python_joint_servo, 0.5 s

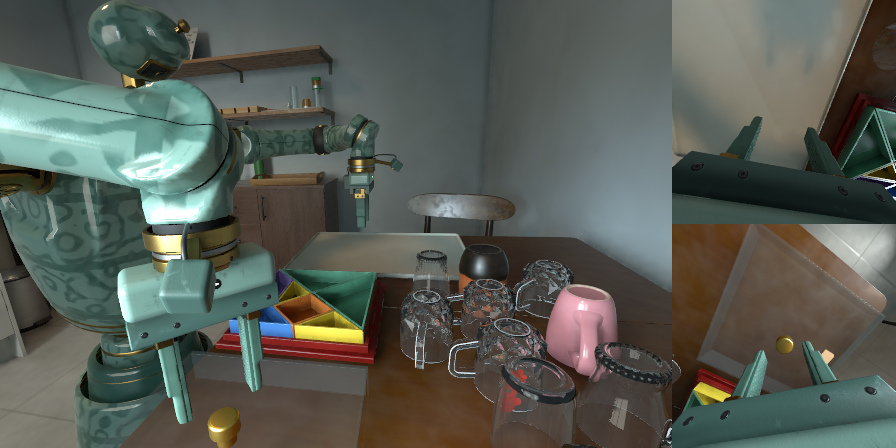R joints 127 49 -119 98 -105 90 -129, 554 -286 103, 1 -1 -100, -55 -84 0, 50. L joints 107 61 -90 113 128 -111 99, 496 291 116, 0 0 -100, 20 -98 0, 60. Torso joints 186. Base. Camera 754 -465 310, -39 89 -25, 92 39 -5
right.servo_j([2.212, 0.856, -2.081, 1.719, -1.837, 1.564, -2.243])
right.gripper.move(0.050)
left.servo_j([1.874, 1.062, -1.562, 1.966, 2.230, -1.945, 1.735])
left.gripper.move(0.060)
torso.move(0.186)
base.move(0.000, 0.000, 0.000)

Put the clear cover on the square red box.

right.servo_j([2.136, 0.850, -2.083, 1.706, -1.850, 1.500, -2.215])
